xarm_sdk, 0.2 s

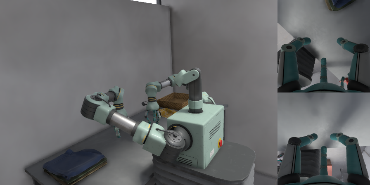R 441 -229 949, 0 0 -100, -59 -81 0, 41, tips 0 -28 147, 25 14 146, -24 14 147. L 460 79 989, 0 0 -100, 100 -9 0, 80, tips 0 48 147, 42 -24 147, -42 -24 147. Base. Camera -347 861 1492, 62 -75 -24, -78 -62 -8
right.set_servo_cartesian([440.6, -229.4, 948.8, -179.9, 0.2, -36.1])
right.set_gripper_position(244)
right.move_thumb(0.0, -28.2, 146.6)
right.move_index(24.7, 14.5, 146.1)
right.move_middle(-24.4, 14.5, 146.7)
left.set_servo_cartesian([459.8, 79.4, 989.3, 179.9, 0.1, 85.1])
left.set_gripper_position(479)
left.move_thumb(0.0, 48.3, 146.6)
left.move_index(41.6, -23.9, 146.9)
left.move_middle(-41.6, -23.9, 146.7)
base.move(0.0, 0.0, 0.0)

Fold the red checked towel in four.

right.set_servo_cartesian([440.0, -229.4, 949.1, -179.9, 0.1, -36.1])
right.move_thumb(0.0, -28.3, 146.5)
right.move_index(24.4, 13.7, 146.3)
right.move_middle(-24.6, 14.8, 146.6)
left.set_servo_cartesian([459.2, 79.4, 989.6, 179.9, 0.0, 85.1])
left.set_gripper_position(478)
left.move_thumb(0.0, 48.6, 146.6)
left.move_index(41.5, -23.9, 147.0)
left.move_middle(-42.4, -24.5, 146.4)
base.move(-1.0, -58.7, -0.1)
